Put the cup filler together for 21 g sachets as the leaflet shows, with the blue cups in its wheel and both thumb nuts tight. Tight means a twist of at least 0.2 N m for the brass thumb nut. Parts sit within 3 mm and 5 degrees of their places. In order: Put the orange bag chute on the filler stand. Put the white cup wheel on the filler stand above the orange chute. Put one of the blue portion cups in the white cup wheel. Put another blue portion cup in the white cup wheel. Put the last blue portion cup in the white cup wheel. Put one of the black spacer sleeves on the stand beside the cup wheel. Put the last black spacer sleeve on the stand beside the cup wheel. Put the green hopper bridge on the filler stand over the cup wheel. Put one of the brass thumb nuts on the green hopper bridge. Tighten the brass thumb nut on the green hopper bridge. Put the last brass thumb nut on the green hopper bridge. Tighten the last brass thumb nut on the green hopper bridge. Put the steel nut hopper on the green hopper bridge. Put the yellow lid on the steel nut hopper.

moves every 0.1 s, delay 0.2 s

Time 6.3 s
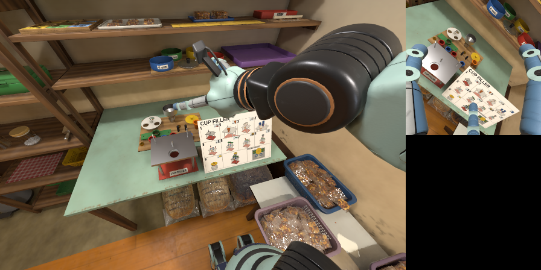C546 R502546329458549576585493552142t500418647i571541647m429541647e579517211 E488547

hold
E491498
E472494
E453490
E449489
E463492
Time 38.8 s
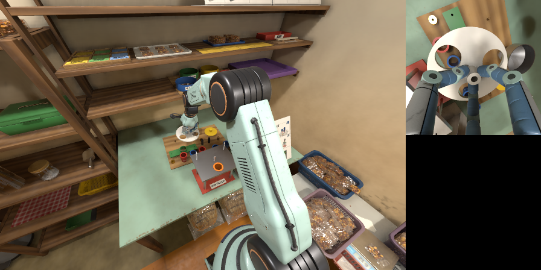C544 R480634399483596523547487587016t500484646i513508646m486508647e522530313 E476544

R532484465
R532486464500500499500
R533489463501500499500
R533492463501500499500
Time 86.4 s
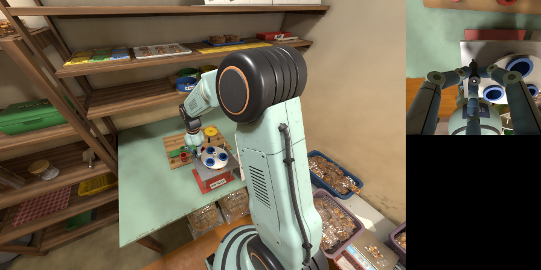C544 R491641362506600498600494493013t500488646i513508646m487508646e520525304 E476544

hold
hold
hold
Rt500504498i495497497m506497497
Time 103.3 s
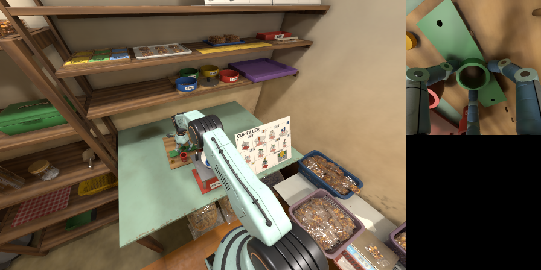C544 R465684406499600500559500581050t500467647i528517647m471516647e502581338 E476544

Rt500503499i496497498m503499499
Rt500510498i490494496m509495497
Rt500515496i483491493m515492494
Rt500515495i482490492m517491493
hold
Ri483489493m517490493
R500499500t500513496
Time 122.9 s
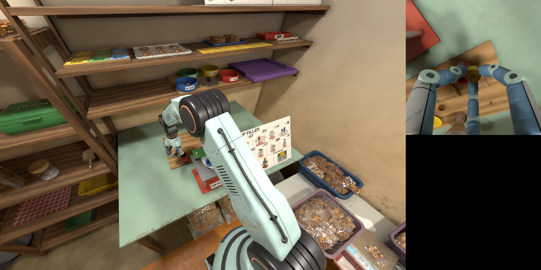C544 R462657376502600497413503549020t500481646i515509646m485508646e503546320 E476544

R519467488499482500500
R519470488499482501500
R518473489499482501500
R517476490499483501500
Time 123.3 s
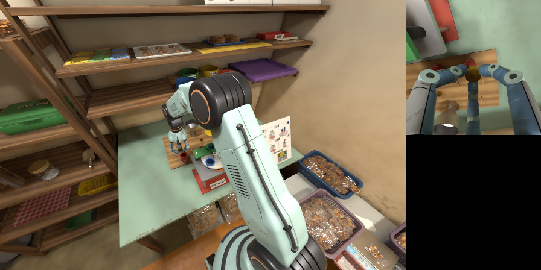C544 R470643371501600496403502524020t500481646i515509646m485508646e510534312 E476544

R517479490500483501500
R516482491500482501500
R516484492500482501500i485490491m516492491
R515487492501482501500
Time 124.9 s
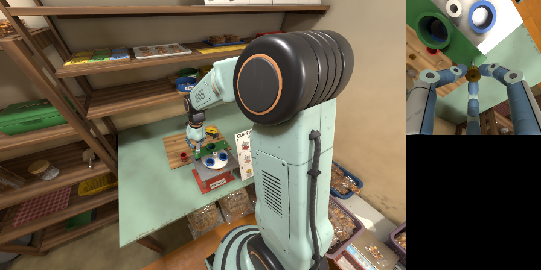C544 R492629361498600502426499433020t500481646i516508646m485508646e526518295 E476544

R500506500
hold
hold
hold
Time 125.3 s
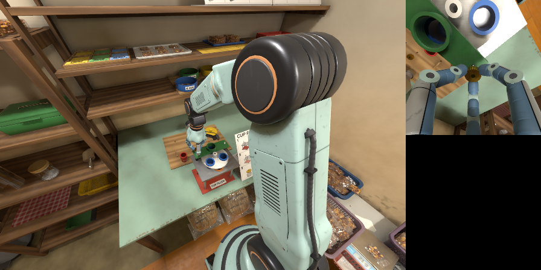C544 R492631361498600502426499433020t500481646i516508646m485508646e526519296 E476544

R498500500
R497501501
hold
R500501501
hold
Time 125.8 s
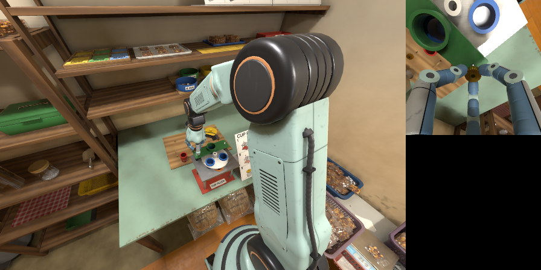C544 R491632361498600502426499433020t500481646i516508646m485508646e525519297 E476544

R500500500
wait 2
R500501500500500499500
R500503500
R500504500
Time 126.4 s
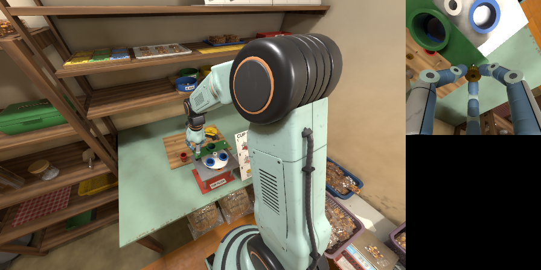C544 R491632361498600502426500433020t500481646i516508646m485508646e525519297 E476544

R500504500
R500504500
R500504500
hold
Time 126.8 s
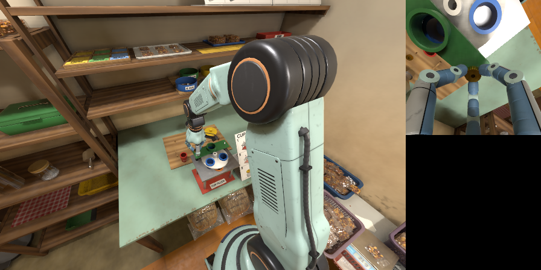C544 R491634361498600502426500433020t500481646i516508646m485508646e525520298 E476544

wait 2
Rt500506497i492495496m507496497
Rt500501500i499500500m501500500
Rt500498500i502501500m498501500
Rt500496500i503502500m497502500
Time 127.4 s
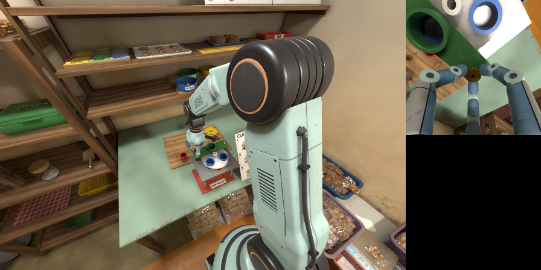C544 R491634361498600502426500433021t500481646i516509646m485509646e525520298 E476544

R500501500t500496499i503502499m497502499
Rt500497500
Rt500499500i502501500m497501500
Ri502501501m498501501
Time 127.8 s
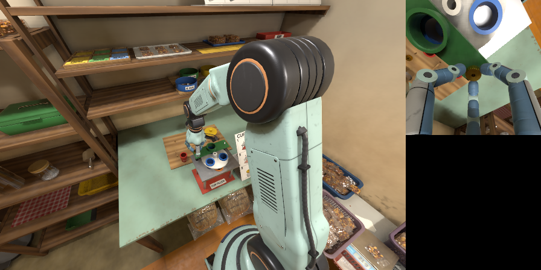C544 R491635361498600502426500433029t500477646i519511646m482511646e524520298 E476544

Rt500500501m498501501
Ri501501500
Rt500499500m499501500
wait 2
R500500500500504500500t500505500i496498500m504498500
R500501500499511500500t500504500
R500501500499527500500t500504500
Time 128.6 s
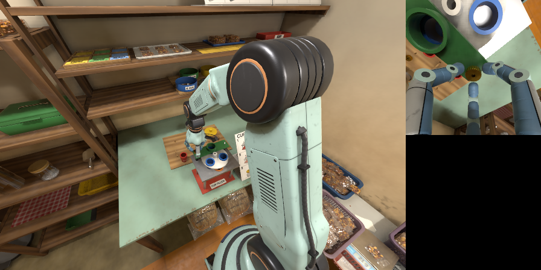C544 R491635361498600502425500433034t500475646i521512646m479512647e524520298 E476544

R500501500499543500500t500504500i496498500m505497500
R500500500499550500500t500504500i496498500
R500500500499552500500t500502500i500501500m505497500
R500500500500551501500t500503499i496498498m504496498
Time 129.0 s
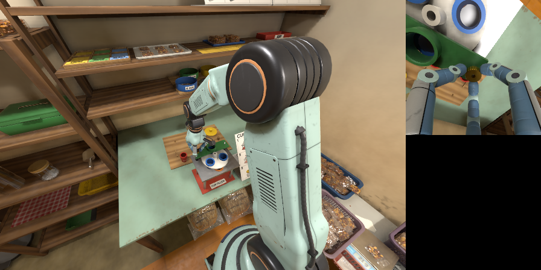C544 R491635361499600501403499476024t500480647i518510647m483510647e524520299 E476544

R500500500500551501500t500508496i490494495m510492494
R500500499499552500500t500513493i484491491m515489490
R500500499499552500500i485491491
R500500499499552501500t500512494i486491492
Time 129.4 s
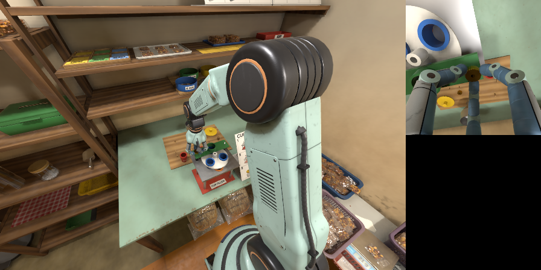C544 R491635361499600502414498550021t500481646i516509646m485510647e524520299 E476544

R500499499499551501500m514489491
R500499499499552501500
R499500499499552501500
R499499499499551501500
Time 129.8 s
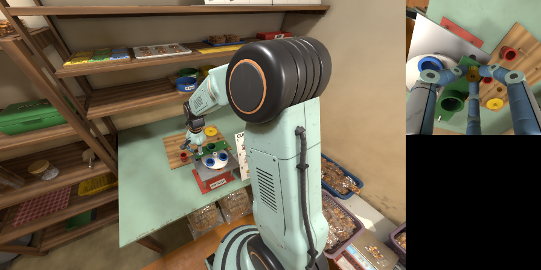C544 R491635361499600501475498597020t500482646i515509646m486510646e524520299 E476544

R499499499499552500500
R499500499499552500500
R499499499499552501500
R499499500499551501500i487490493m513488491
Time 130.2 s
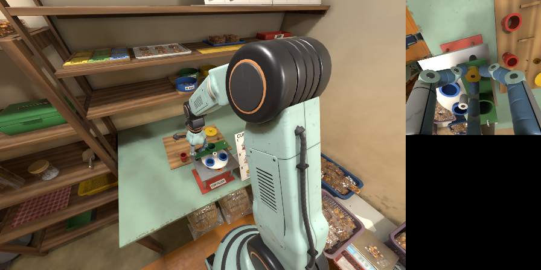C544 R491635361499600501551499586020t500482646i515509646m486510646e524521299 E476544

R499500500500551500500
R499499500500552500500
R498499500499552501500
R499500500499552501500
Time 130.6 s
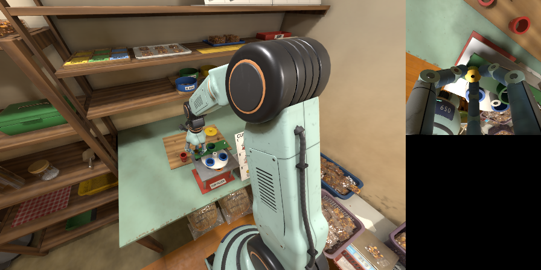C544 R491635361499600501597500526020t500481646i515509646m486510646e524520299 E476544

R499500500500551500500
R498499500500551500500
R499499501499548501500m512487491
R499500501499531501500
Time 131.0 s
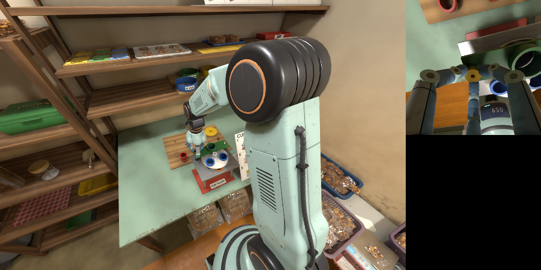C544 R491635361499600502587501451020t500481646i515509646m486510646e524520299 E476544

hold
hold
hold
R499499501501496500500t500506497i493495496m506493496
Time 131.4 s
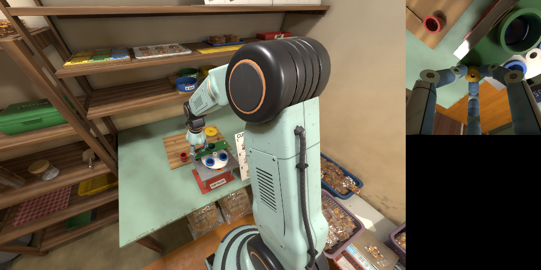C544 R491635361499600501563501422020t500481646i515509646m485509646e524521299 E476544

R499499501501489500500t500499500i499500500m501500500
R499500501501471500500t500498500i502501500m498501500
R499500501501454500500t500496500i504501500m497502500
R499500501500447500500t500496500i504500500
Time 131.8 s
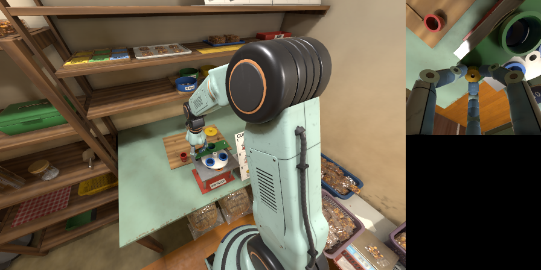C544 R491635361499600502573502431022t500480646i515511646m484509646e524520299 E476544

R500500500500446500500t500498500m498502500
R500500500501446500500
R500500500501446500500
R500500500501446499500t500499500i501501500m498501500
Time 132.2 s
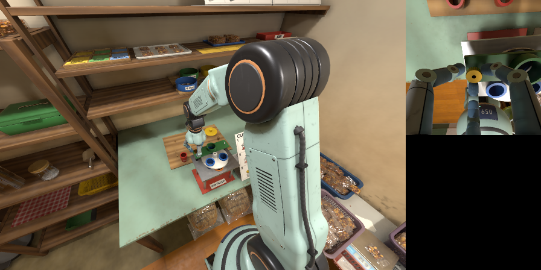C544 R491635361499600501600501504029t500476646i519511646m481511646e524520299 E476544

R500500500501445499500i502501500
R500500500501445500500m498500500
R500500500501445500500
R500500500501445500500m499500500
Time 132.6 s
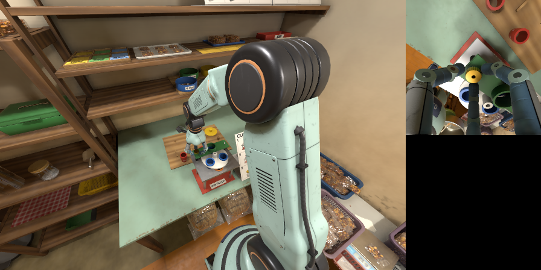C544 R491635361499600501565500576032t500476646i521512646m480512646e524520299 E476544

R500500500501446500500
R500500500501446499500
R500500500501445499500
R500500500500446499500
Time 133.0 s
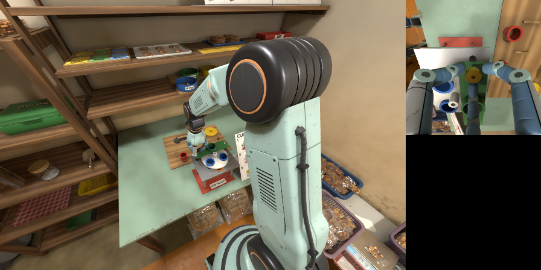C544 R491635361498600502487498599033t500476646i521512646m479512646e524520299 E476544

R500500500500446499500
R500500500501445500500
R500500500501446500500
R500500500501446499500
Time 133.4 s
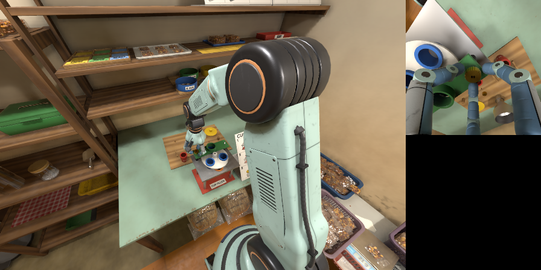C544 R491635361499600501419498558033t500476646i521512646m479512646e524520299 E476544

R500500500501446499500
R500500500501446500500
R500500500501446500500
R500500500501446499500
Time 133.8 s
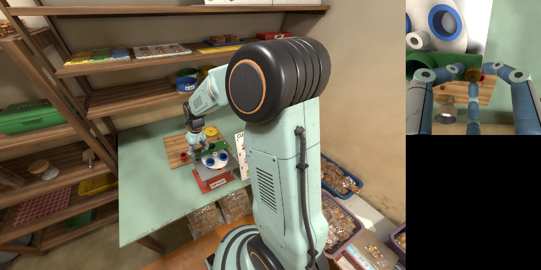C544 R491635361499600501402499479033t500476646i521512646m479512646e524520299 E476544

R500500500501446499500
R500500500501445500500
R500500500501445500500
R500500500501445499500
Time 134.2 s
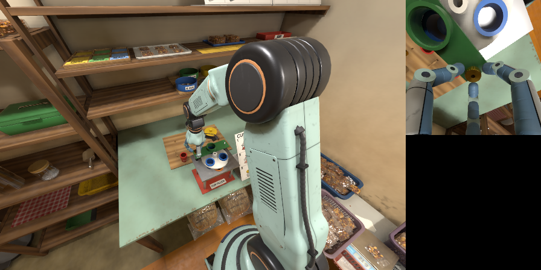C544 R491635361499600501449500414033t500476646i521512646m479512646e524520299 E476544

R500500500501449499500
R500500500500468500500
R500500500500489500500
hold
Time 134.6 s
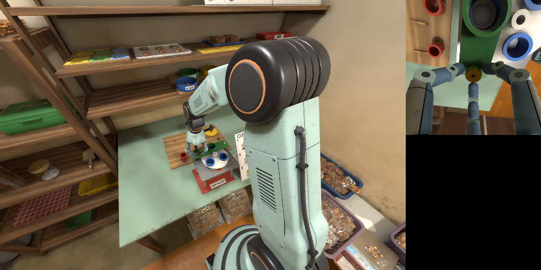C544 R491635361499600501522502402033t500476646i521512646m479512646e524521299 E476544

hold
R500499500500504500500t500504500i496498500m504498500
R500499501500511500500
R500500501500528500500m504498500
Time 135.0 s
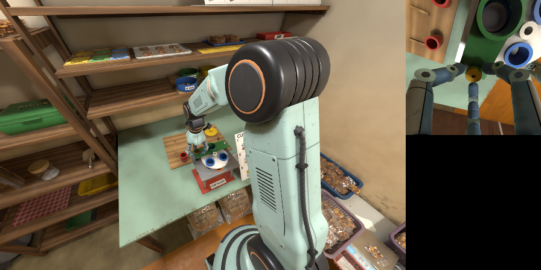C544 R491635361499600501526501403033t500476646i521512646m479512646e524520299 E476544

R500501500499546501500t500504500i496498500m504498500
R500500500499554501500t500504500i501500500m504498500
R500500500499553500500i501501500m504497500
R500500500499554500500t500501500i499500500m500499500
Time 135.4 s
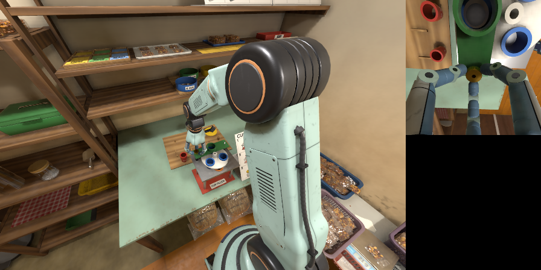C544 R491635361498600501475501403024t500480646i518510647m483510647e524520299 E476544

R500500499499554500500t500504498i491496497m506496497
R500500499499554500500t500510496i486492494m512492493
R500500500499554501500t500514493i483490491m516489490
R500500500499554501500i485491492
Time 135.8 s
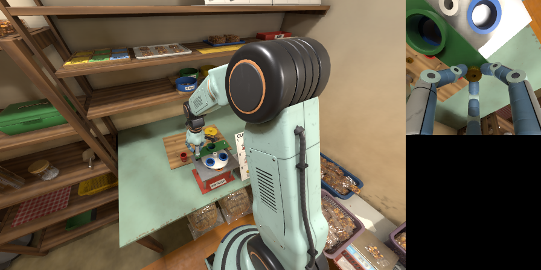C544 R491635361499600501412500452022t500481647i517510646m484510647e524521299 E476544

R500500500499554500500
R500500499499554500500t500512494
R500500499499554501500
R500500499499556501500
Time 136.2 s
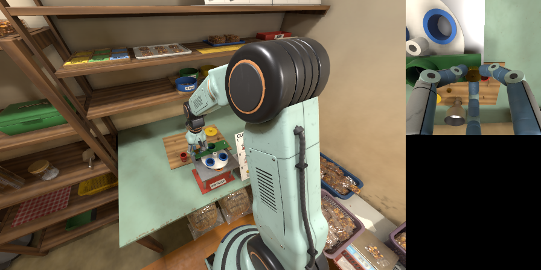C544 R491636361499600501405499532020t500482646i516509646m485509646e524521299 E476544

R500500499499556500500
R499500499499554500500
R499500499499555501500
R499500500499555501500t500513494i487491492m514489491
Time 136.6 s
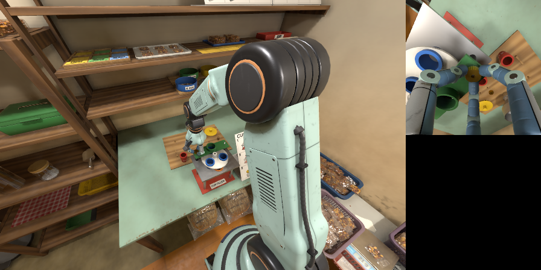C544 R491636361499600501460499592020t500482646i515509646m485509646e524521299 E476544

R499500500499555500500
R499500500499555500500
R499500500500554501500
R499500500500555501500
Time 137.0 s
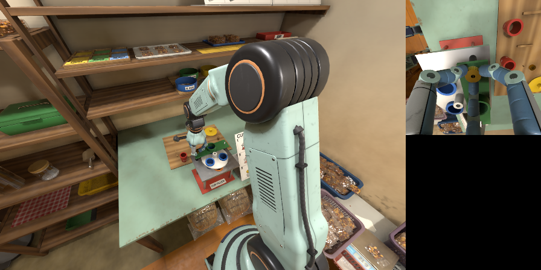C544 R491636361499600501540500592020t500482646i515509646m485509646e524521299 E476544

R499500500499555500500
R498500500499554500500
R498500500500554501500
R499500501500555501500i488490493m514488491
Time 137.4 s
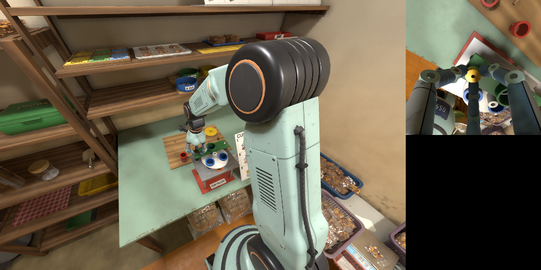C544 R491636361499600501595501532020t500482646i515510646m485509646e524521299 E476544

R499500501499555501500
R499500501499555500500
R499500501499550500500
R499500501500532500500
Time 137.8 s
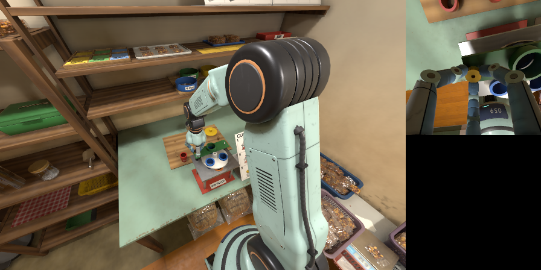C544 R491636361498600501588502452020t500482646i516509646m485509646e524521299 E476544

hold
hold
R500500501500500500500
hold
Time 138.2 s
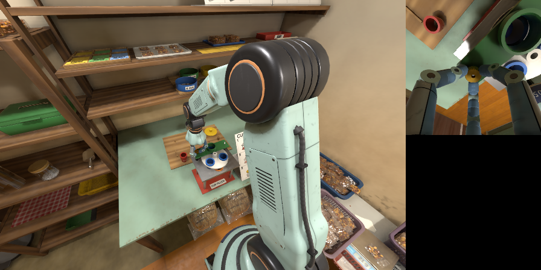C544 R491636361499600501563501423020t500482646i516509646m485509646e524521299 E476544

Rt500510496i491492495m511491494
R499500501500496501500t500503499i497497499m504497499
R499500501501489501500t500499500i501501500m499501500
R500500501501471500500t500497500i503501500m497502500
R500500501501454499500t500495500i504501500m496502500
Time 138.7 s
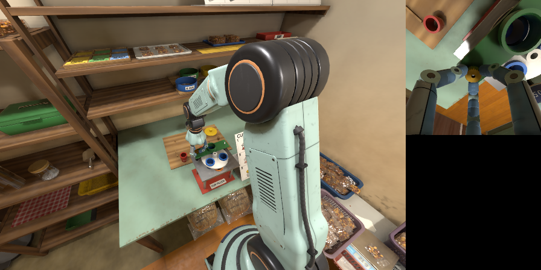C544 R491636361498600501566502425022t500481646i516510646m484509647e524521299 E476544

R500500501501446499500m497502500
R500500500501445500500
R500500500501447500500i502501500m498501500
R500500500501446500500t500499500
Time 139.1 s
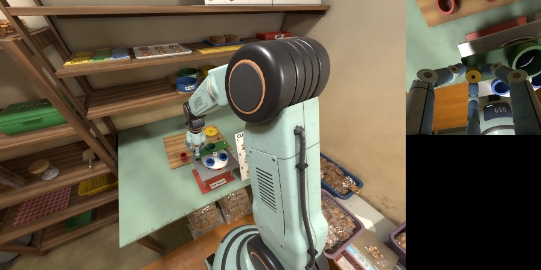C544 R491636361499600502599501484030t500476646i519511646m480511647e524521299 E476544

R500500500501445499500
R500500500501445499500
R500500500500445500500
R500500500500445500500
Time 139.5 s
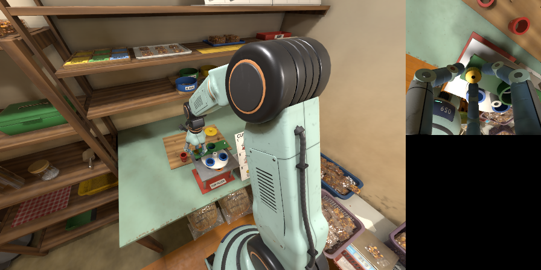C544 R491636361499600502579500561033t500475646i521512646m479512647e524521299 E476544

R500500500501445499500
R500500500501446499500
R500500500501446500500
R500500500501447500500
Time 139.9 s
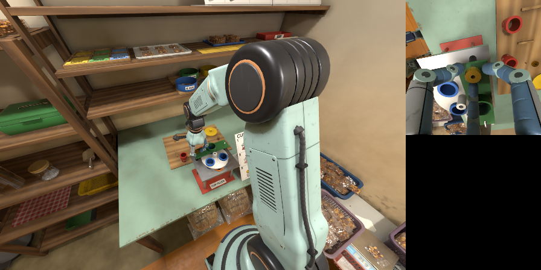C544 R491636361499600502507499600033t500475646i521512646m479512647e524521299 E476544

R500500500501445499500
R500500500501445499500
R500500500500445500500
R500500500500445500500
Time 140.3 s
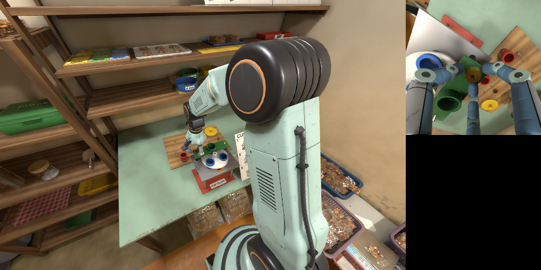C544 R491636361499600502432498573033t500475646i521512646m479512647e524521299 E476544

R500500500501446499500
R500500500502445499500
R500500500501446500500
R500500500501446500500
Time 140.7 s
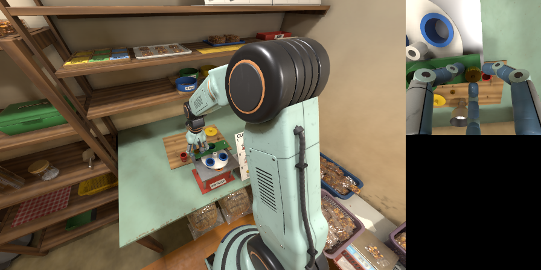C544 R491636361499600501400499500033t500475646i521512646m479512647e524521299 E476544

R500500500501446499500
R500500500501444499500
R500500500501446500500
R500500500501446500500
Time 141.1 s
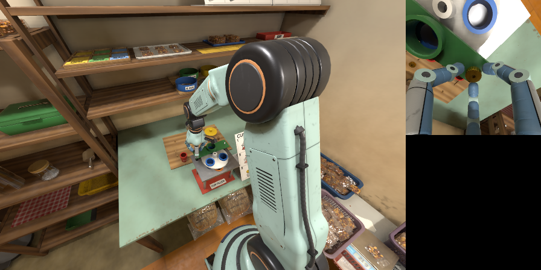C544 R491636361499600501433500426033t500475646i521512646m479512647e524521299 E476544

R500500500501445499500
R500500500501449499500
R500500500501469500500
R500500500500489500500
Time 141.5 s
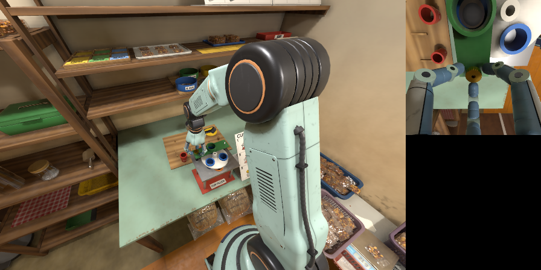C544 R491636361499600501508501400033t500475646i521512646m479512647e524521299 E476544

hold
R500500500500500500500
hold
R500500500500501500500t500505500i496498500m504498500
